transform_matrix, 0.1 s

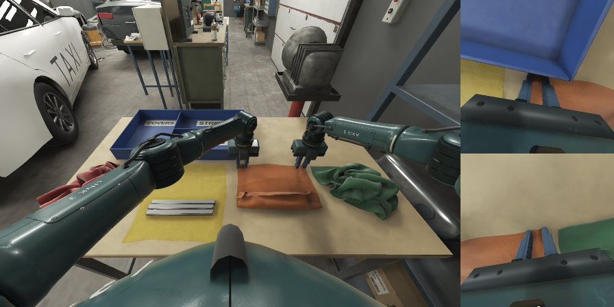R 559 -290 13, 1 -1 -100, 0 -100 1, 20. L 558 -48 13, 0 0 -100, 0 -100 0, 20. Base. Head 0 45. Camera 109 0 528, 71 0 -71, 0 -100 0
right matrix: 1.000 -0.001 0.008 0.559 -0.001 -1.000 -0.006 -0.290 0.008 0.006 -1.000 0.013; gripper: 0.020
left matrix: 1.000 0.001 0.004 0.558 0.001 -1.000 0.000 -0.048 0.004 0.000 -1.000 0.013; gripper: 0.020
base: 0.000 0.000 0.000
head: -0.001 0.785

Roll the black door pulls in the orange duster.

right matrix: 1.000 -0.001 0.006 0.559 -0.001 -1.000 -0.006 -0.289 0.006 0.006 -1.000 0.009; gripper: 0.018
left matrix: 1.000 0.001 0.006 0.558 0.000 -1.000 0.001 -0.050 0.006 -0.001 -1.000 0.009; gripper: 0.018
